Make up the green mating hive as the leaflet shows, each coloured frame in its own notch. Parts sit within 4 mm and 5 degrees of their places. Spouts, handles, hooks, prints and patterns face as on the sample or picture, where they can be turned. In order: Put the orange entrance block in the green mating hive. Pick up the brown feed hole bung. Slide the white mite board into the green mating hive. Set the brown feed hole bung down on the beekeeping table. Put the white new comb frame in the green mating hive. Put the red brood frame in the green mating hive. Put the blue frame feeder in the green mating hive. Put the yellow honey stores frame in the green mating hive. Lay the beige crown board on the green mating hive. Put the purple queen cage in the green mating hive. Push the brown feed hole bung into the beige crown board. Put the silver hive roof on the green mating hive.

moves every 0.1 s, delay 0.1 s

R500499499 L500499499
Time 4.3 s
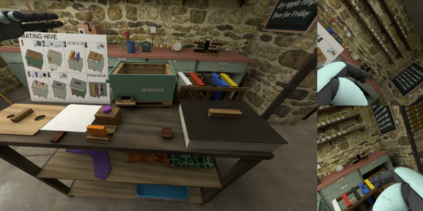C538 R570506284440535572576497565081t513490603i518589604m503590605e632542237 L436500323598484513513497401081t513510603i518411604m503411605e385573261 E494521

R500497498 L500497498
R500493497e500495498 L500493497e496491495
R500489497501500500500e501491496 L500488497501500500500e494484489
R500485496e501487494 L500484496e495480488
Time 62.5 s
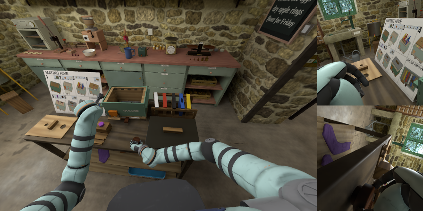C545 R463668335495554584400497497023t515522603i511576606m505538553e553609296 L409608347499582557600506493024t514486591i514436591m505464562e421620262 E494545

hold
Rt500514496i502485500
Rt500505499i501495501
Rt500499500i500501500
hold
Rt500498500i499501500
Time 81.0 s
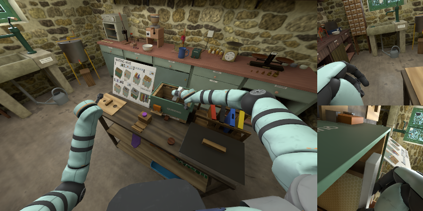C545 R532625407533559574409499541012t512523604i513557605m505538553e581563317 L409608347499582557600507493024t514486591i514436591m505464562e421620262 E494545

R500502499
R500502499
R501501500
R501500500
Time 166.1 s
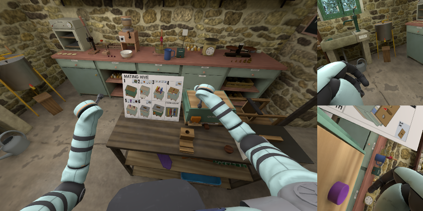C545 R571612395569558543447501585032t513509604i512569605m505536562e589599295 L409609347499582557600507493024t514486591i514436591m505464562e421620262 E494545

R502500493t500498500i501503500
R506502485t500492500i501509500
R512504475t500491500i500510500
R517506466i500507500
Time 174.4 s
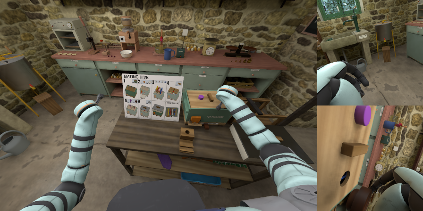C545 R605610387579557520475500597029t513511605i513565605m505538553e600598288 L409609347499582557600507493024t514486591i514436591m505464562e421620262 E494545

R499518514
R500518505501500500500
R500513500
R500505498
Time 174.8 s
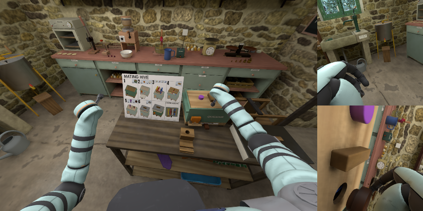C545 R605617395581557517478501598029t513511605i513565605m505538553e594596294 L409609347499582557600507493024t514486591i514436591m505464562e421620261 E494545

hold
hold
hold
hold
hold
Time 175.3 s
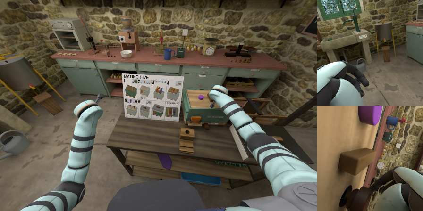C545 R605618395580557518478500598029t513511605i513565605m505538553e594597294 L409609347499582557600507493024t514486591i514436591m505464562e421620262 E494545

R499498498
hold
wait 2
R500500499502501498500
R500501499504501496500
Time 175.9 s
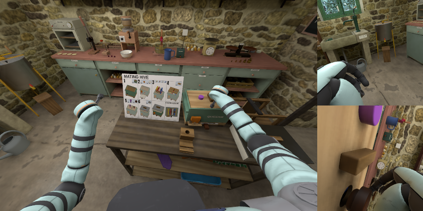C545 R605618395581556518479499598029t513511605i513565605m505538553e594597294 L409609347499582557600507493024t514486591i514436591m505464562e421620262 E494545

R500502499503500497500
R500502498
R499503498
R499504499
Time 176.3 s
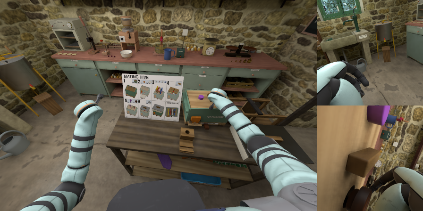C545 R605620395583553519479497598029t513511605i513565605m505538553e594598293 L409609347499582557600507493024t514486591i514436591m505464562e421620262 E494545

R499504499
R499503499
hold
R500501498
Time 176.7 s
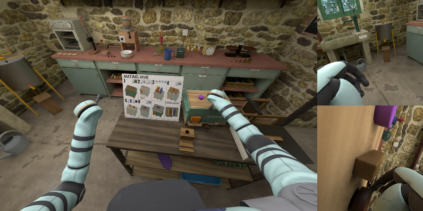C545 R605622395583553519479497598029t512511604i513565605m505538553e593598293 L409609347499582557600507493024t514486591i514436591m505464562e421620262 E494545

hold
R500500499
Rt502517497i501484497
R500499498t501506500i501495500
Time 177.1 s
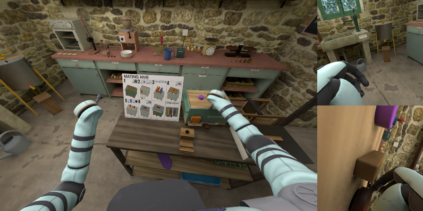C545 R605622395583553519479497598029t512511604i512566605m505538553e593598293 L409609347499582557600507493024t514486591i514436591m505464562e421620262 E494545

R500497498t500499500i500501500
R500491498
R500486497t500498500i500501500
R501487491t500498500i500502500
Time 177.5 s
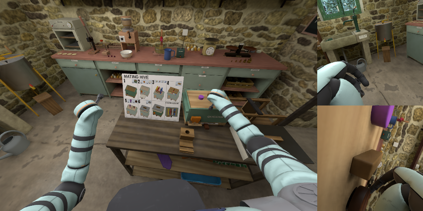C545 R605619395583553519479498598031t512509605i513568605m505538553e594598293 L409609347499582557600507493024t514486591i514436591m505464562e421620262 E494545

R503492484t500495500i500505500m500500501
R504497481t500497500m500499505e512504487
R504501482m500499506e511504487
R502506488t501500500m500499506
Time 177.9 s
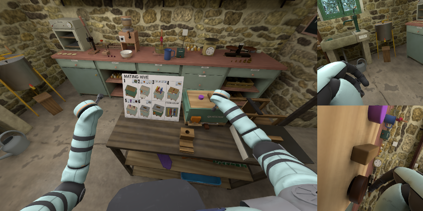C545 R607618388583553520479497598036t512506605i512572605m505536557e599600287 L409608347499582557600507493024t514486591i514436591m505464562e421620262 E494545

R501508495m500500505
R499510499
R500510500
R500506500i502498501
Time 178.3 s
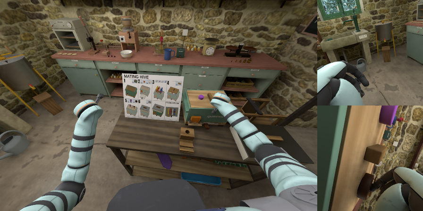C545 R607621387583553520479497598037t513506605i510573605m505536562e599601286 L409608347499582557600506493024t514486591i514436591m505464562e421620262 E494545

Ri503499501
Ri504498501
hold
R500503500i505498500
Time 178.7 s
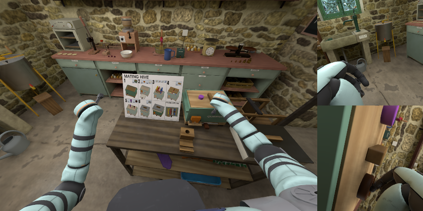C545 R607621387583552520479496598037t513506605i510573605m505536562e599601287 L409608347499582557600506493024t514486591i514436591m505464562e421620263 E494545

R500498500
R500491500i506498500
R500480500i505497500
R500471499i502499500
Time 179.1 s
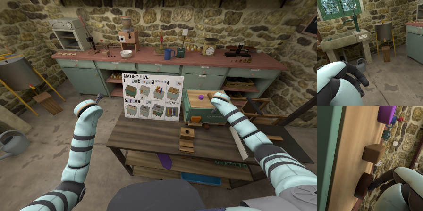C545 R607618387583553519479497598036t513506605i516571605m505536562e599600286 L409608347499582557600507493024t514486591i514436591m505464562e421620262 E494545

R499475498i498501500
R499482497i497501500
R499490498i497501500
hold
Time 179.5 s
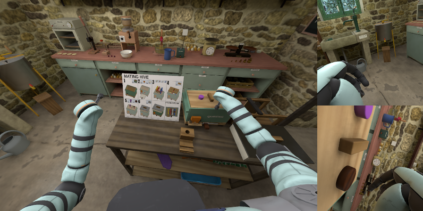C545 R607610387583553519479497598036t513506605i513572605m505536562e600599288 L409608347499582557600507493024t514486591i514436591m505464562e421620262 E494545

hold
hold
R505500494500501500500t500502500i500497500
R511504488500502500500t500504500i500495500
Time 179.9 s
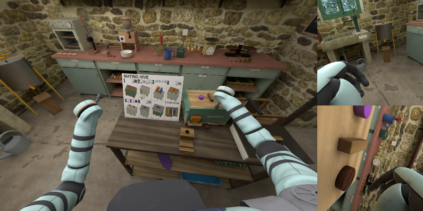C545 R608610386583553519479498598036t513506605i513572605m505536562e600599287 L409608347499582557600507493024t514486591i514436591m505464562e421620262 E494545

R520509480500503500500t500504500
R528512473500504501500t500505500i500495500
R533515469500505501500t501515498i502485498m500500498e519501472
R536516468499506501500t500502500i500497500m500500501
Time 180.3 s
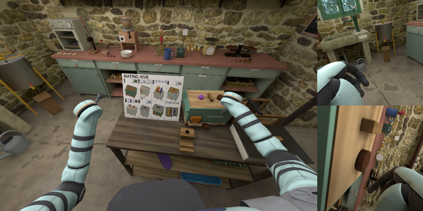C545 R620617375583554514485498599024t513513604i513563605m505536562e607600276 L409608347499582557600507493024t514486591i514436591m505464562e421620262 E494545

R536516467499506501500t500497500i500504500m500500501
R535517467499505501500
R536517467500506500500
R536516467500506500500t500499500
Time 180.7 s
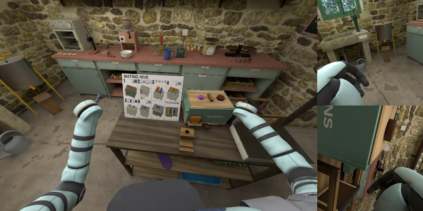C545 R636625361583555506494498600028t513511604i513567605m505536563e614600263 L409608347499582557600507493024t514486591i514436591m505464562e421620262 E494545

R536516467499505501500
R535517466499505501500
R536516466500506501500e509493476
R535516467500506501500e508492479
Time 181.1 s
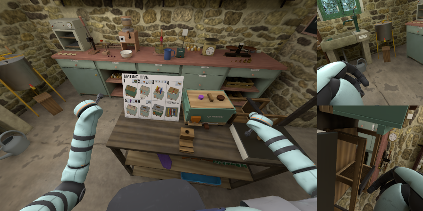C545 R653633346582557499502499600029t513511604i513567605m505536563e618597251 L409608347499582557600507493024t514486591i514436591m505464562e421620262 E494545

R533515469499505500500
R530514472499505500500
R522509479500504501500
R513505486
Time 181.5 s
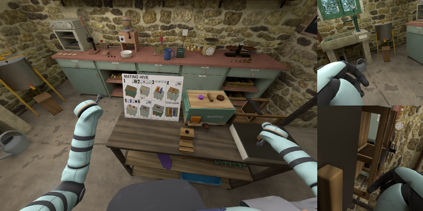C545 R666640335581558493509500600029t513511604i513567605m505536563e620595244 L409609347499582557600507493024t514486591i514436591m505464562e420620262 E494545

R506502493500501500500
hold
hold
hold
hold
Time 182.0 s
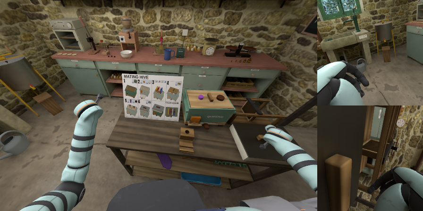C545 R668641333581558492510500600029t513511604i513567605m505536563e621595243 L409609347499582557600507493024t514486591i514436591m505464562e420620262 E494545

hold
R498498499
hold
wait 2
R499503500
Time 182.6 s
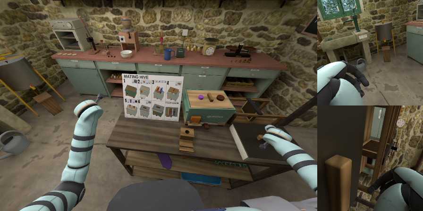C545 R668641333581558492510500600029t513511604i513567605m505536563e620595243 L409609347499582557600507493024t514486591i514436591m505464562e420620262 E494545

R500510500
R500516500500499499500
R499520500
R499517500
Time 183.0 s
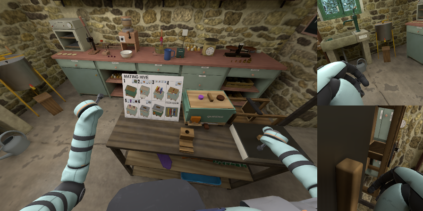C545 R668647334582557493509500600029t513511604i513567605m505536563e619597245 L409609347499582557600507493024t514486591i514436591m505464562e421620262 E494545

R498510500
R498504499
R499500498
hold
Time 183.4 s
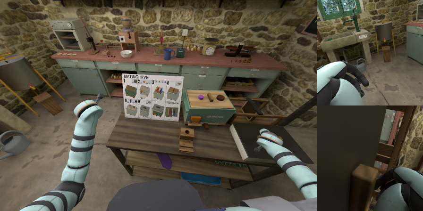C545 R668652334582557493509500600029t513511604i513567605m505536563e617600246 L409609347499582557600507493024t514486591i514436591m505464562e421620262 E494545

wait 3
Rt500506500i500495500
hold
hold
Rt500504500i500496500
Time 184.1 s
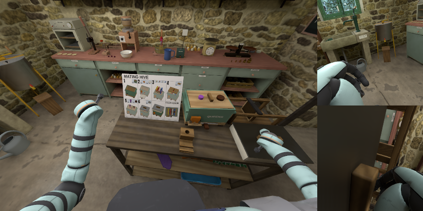C545 R668652334582557493509500600022t513515604i513563605m505536563e617600246 L409609347499582557600507493024t514486591i514436591m505464562e421620262 E494545

Rt500504500i500496500
Rt500504500
Rt500504500i500496500
Rt500504500
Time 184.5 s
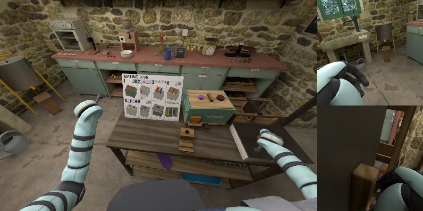C545 R668652334582557493509500600016t513520604i513559605m505536563e617600246 L409609347499582557600507493024t514486591i514436591m505464562e421620262 E494545

Rt500504500i500501500
Rt500507499i500494499m500500499
Rt502521493i503479493m500500498
Rt503533485i505467485m500500497
Rt504535482i506465482m500500497
Rt504536481i506464481m500500497
Rm500500497
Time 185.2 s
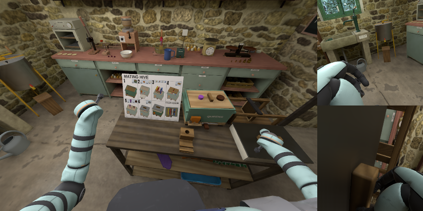C545 R668652334582557493509500600011t513524604i513557605m505537558e617600246 L409609347499582557600507493024t514486591i514436591m505464562e420620262 E494545

hold
Rm500500497
R499494499
R499487499
R499474500m500500498
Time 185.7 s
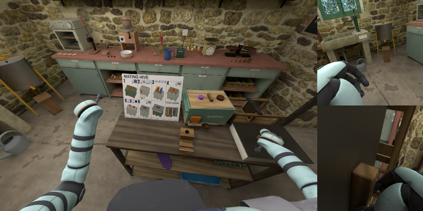C545 R668650333582557493509500600011t514524604i513557605m505537555e617599245 L409609347499582557600507493024t514486591i514436591m505464562e420620262 E494545

R498460499
R498449498e516476492
R498444499t502535482m500501499e517472494
R497443500e515473496
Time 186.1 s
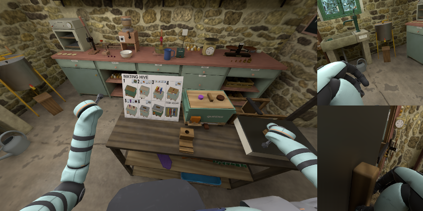C545 R668631334582557493509500600011t515524604i513557605m506537553e623590242 L409608347499582557600507493024t514486591i514436591m505464562e420620262 E494545

R497443500e513474497
R494444503e511475500
R488445507
R480451512501500500500
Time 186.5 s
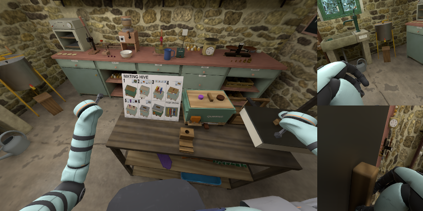C545 R665608335582557493508500600011t515524604i513557605m505538553e628579242 L409608347499582557600507493024t514486591i514436591m505464562e420620262 E494545

R471458518
R465467524501499499500
R460478528
R457488529501499500500
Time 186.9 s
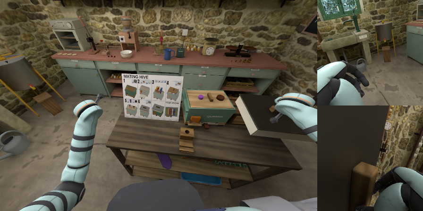C545 R651595346582557494508499600011t515524604i513557605m505538553e627579254 L409608347499582557600507493024t514486591i514436591m505464562e420620262 E494545

R457494529502499500500
R457496528t501535482
R456496528502499500500
R456496529
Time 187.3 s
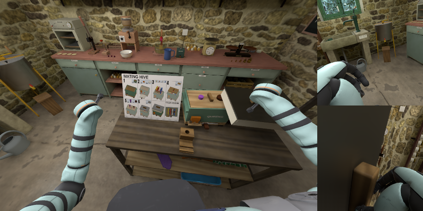C545 R632594359582557496507497600011t515524604i513557605m505538553e619586271 L409608347499582557600507493024t514486591i514436591m505464562e420620262 E494545

R456496529501498500500
R456497528502498500500
R456497528
R456497529501499500500
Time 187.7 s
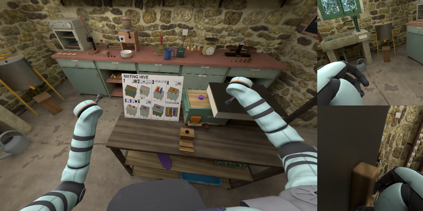C545 R615594371582557498505496600011t515524604i513557605m505538553e610590283 L409608347499582557600507493024t514486591i514436591m505464562e421620262 E494545

R456497529501499500500
R456496528502498499500e469495530
R457496528t500535482i506463480e469492528
R461499525502499500500e469493524
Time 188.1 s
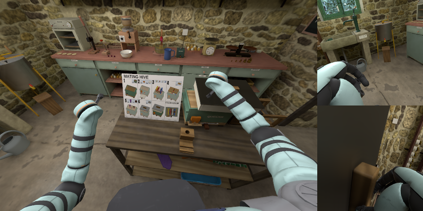C545 R594594386583556500504494600011t514524604i513557605m505538553e592589301 L409608347499582557600507493024t514486591i514436591m505464562e421620261 E494545

R468505519e474495518
R479509512
R491512504
R497509500
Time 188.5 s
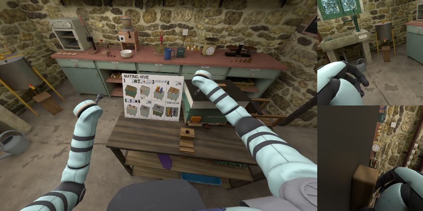C545 R585598393583556501503493600011t510525604i515557605m505538553e584588306 L409608346499582557600507493024t514486591i514436591m505464562e421620261 E494545

R500503498
Rt507534483
R499497498500499500500
hold
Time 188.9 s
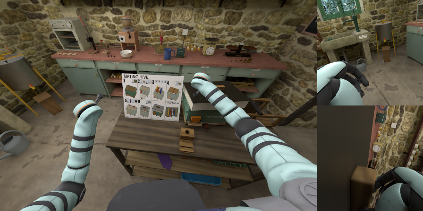C545 R585601393582557502503493600011t509525604i515557605m505538553e584589306 L409608347499582557600507493024t514486591i514436591m505464562e421620261 E494545

hold
hold
Rt507535482i504464480
R500496497
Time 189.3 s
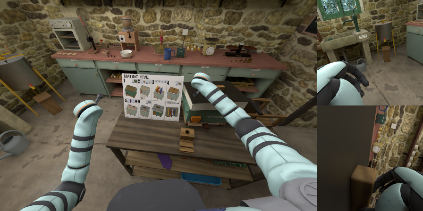C545 R585601393582557502503493600011t510525604i515557605m505538553e584589306 L409608347499582557600507493024t514486591i514436591m505464562e421620261 E494545

hold
R499497497
hold
hold
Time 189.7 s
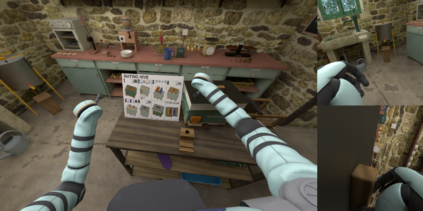C545 R585601393582557502503493600011t512524604i514557605m505538553e584589305 L409608347499582557600507493024t514486591i514436591m505464562e421620261 E494545

R498497497503501500500t506535482i505464480
R498499496506501501500
R498501497
R499503498
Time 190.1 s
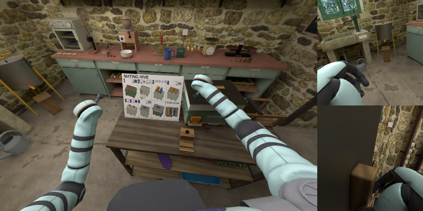C545 R585602392582557504504488599011t514524604i514557605m505538553e585590304 L409608347499582557600507493024t514486591i514436591m505464562e421620261 E494545

R499504498
R499503499
R499501502
R498499504
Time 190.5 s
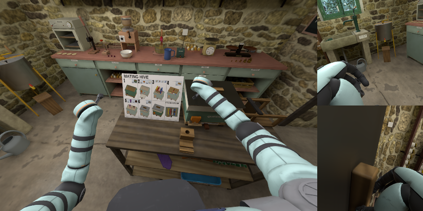C545 R585605393582557504504488599011t514524604i514557605m505538553e584591304 L409608347499582557600507493024t514486591i514436591m505464562e421620261 E494545

R498500503499500500500
R499503502498500500500
R499504501496500500500
R498503500496500500500
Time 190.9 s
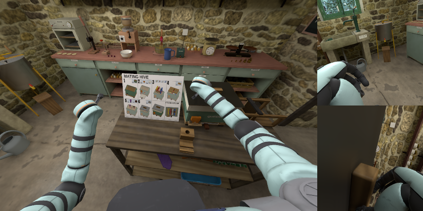C545 R585607395582557501503493600011t514524604i514557605m505538553e582590306 L409608347499582557600507493024t514486591i514436591m505464562e421620261 E494545

R498500499498500500500
hold
hold
R500499498500500499500
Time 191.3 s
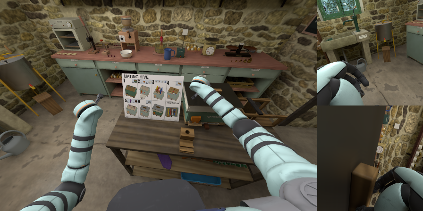C545 R585608395582557500503495600011t514524604i514557605m505538553e582589306 L409608347499582557600507493024t514486591i514436591m505464562e421620261 E494545

R500503498499499499500
R499504498499498499500
R499503498499498499500
R499500498
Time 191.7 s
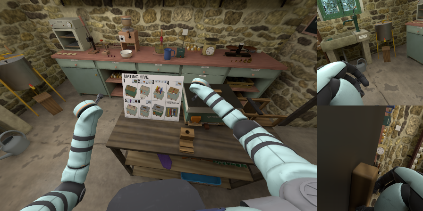C545 R585610395583556501501496600011t514524604i514557605m505538553e582590306 L409608347499582557600507493024t514486591i514436591m505464562e421620261 E494545

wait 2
R499498498t502519493i502480493
R499497499t501500500i500499500
Rt500499500i500501500
R499496498t500499500i500502500
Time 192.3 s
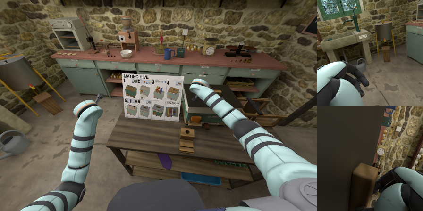C545 R585611395583556501501497600014t514522604i514559605m505538553e582590306 L409608347499582557600507493024t514486591i514436591m505464562e421620262 E494545

R499491498t500499500i500502500
R499484498t500498500i500502500
R499474498t499489500i500508500m500499503
R498468495t499485500i500513500m500499506e502490505
